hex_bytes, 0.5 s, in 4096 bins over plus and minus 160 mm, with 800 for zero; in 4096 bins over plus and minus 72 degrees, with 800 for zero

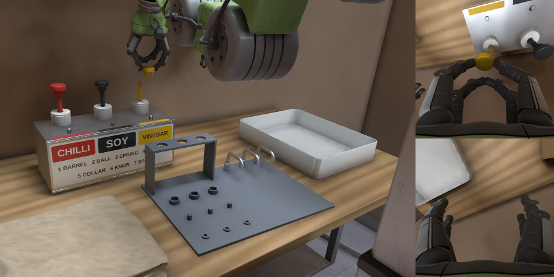R 73 244 1233, 0 100 0, -98 0 -22, 126, tips 18 -74 147, 18 74 147, -18 74 147, -18 -74 147. L -156 213 1011, -11 96 27, -92 1 -39, 27, tips 19 20 146, 18 -22 146, -18 -4 141, -18 6 142. Base. Camera 501, 3 39 92, 100 -6 0

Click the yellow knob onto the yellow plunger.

7FC80280180080080000080080080080080080080080080080080080076D89E89E7ED8057C0E78800800800800800800800800800800800800800800800
